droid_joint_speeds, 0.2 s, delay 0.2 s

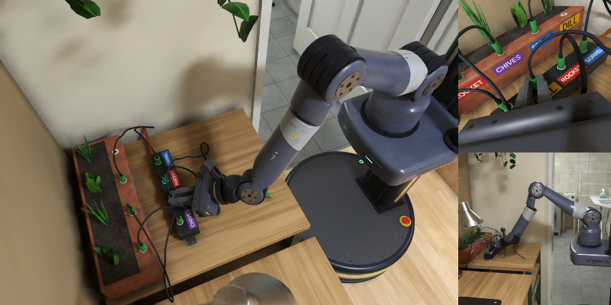R joints -9 67 81 -126 43 -27, 710 -17 56, 81 -42 -41, -47 -88 -1, 12. Torso joints 508. Base. Camera 740 435 906, -21 -52 -83, -92 39 0

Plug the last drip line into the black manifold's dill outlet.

[0.00, 0.00, 0.00, 0.00, 0.00, 0.00, 0.78, 0.000, 0.000, 0.000, 0.00]
